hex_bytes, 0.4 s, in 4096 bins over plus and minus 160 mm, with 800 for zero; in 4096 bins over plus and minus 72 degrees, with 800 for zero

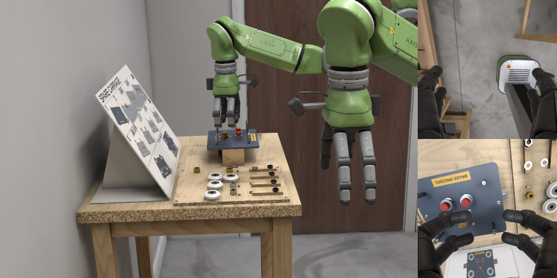R 32 408 1418, 0 100 0, -20 0 -98, 39, tips 18 -28 131, 18 28 130, -18 28 131, -18 -28 131. L 204 326 800, 0 100 0, 1 0 100, 126, tips 18 74 147, 18 -74 147, -18 -74 147, -18 74 147. Base. Camera 1336, -1 30 95, 100 5 0

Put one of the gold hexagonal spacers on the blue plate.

8017FE8008008008007958007138B78009018B58009078B58007078B4805802801800800800000800800800800800800800800800800800800800800800
